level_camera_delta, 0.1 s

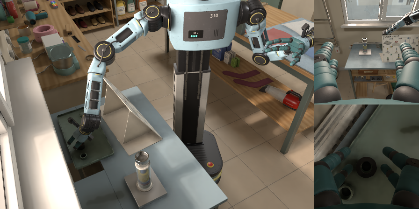R -418 970 884, -50 83 26, 46 -1 89, 55, tips 19 -36 131, 19 36 131, -19 36 131, -19 -35 131. L 490 566 976, -88 7 -46, -46 2 89, 112, tips 19 66 131, 19 -66 131, -19 -66 131, -19 66 131. Base. Camera 1015, -2 65 76, 100 3 0

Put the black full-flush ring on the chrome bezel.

R500500500500500500494t500506500i500494500m500494500r500505500 L500500500500500500500 B500500500
